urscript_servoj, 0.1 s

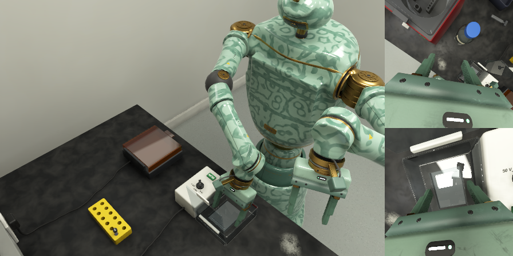R joints 98 -20 -109 47 -121 81 -131, 573 140 27, 34 0 -94, 0 -100 0, 84. L joints 103 51 -64 90 127 -140 112, 574 360 278, 31 15 -94, 44 -90 0, 65. Torso joints 279. Camera 1048 471 922, -51 -52 -68, -72 69 0
servoj([1.7104, -0.3549, -1.8946, 0.8235, -2.1189, 1.4139, -2.2813]) # right
rq_move(61) # right
servoj([1.8059, 0.8913, -1.1163, 1.5695, 2.2244, -2.4517, 1.9605]) # left
rq_move(104) # left
set_torso([0.279])

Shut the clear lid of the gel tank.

servoj([1.7857, -0.3336, -1.8720, 0.8728, -2.0907, 1.4624, -2.2963]) # right
